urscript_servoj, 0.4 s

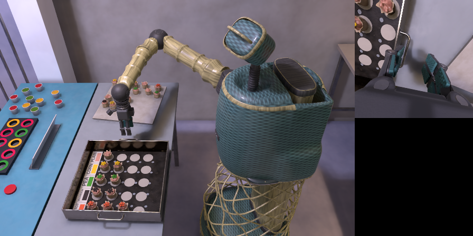R joints 108 57 75 122 98 84 -104, 622 -220 115, 1 1 -100, -22 -98 -2, 55. Torso joints 547. Base. Camera 530 1080 1261, -10 -75 -65, -98 18 -5
servoj([1.8782, 0.9862, 1.3122, 2.1248, 1.7120, 1.4674, -1.8088])
rq_move(130)
set_torso([0.547])
set_base([0.000, 0.000, 0.0000])

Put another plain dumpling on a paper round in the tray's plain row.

servoj([1.9124, 1.2047, 1.2895, 2.1855, 1.6868, 1.5230, -1.9736])
set_base([0.000, 0.000, -0.0003])
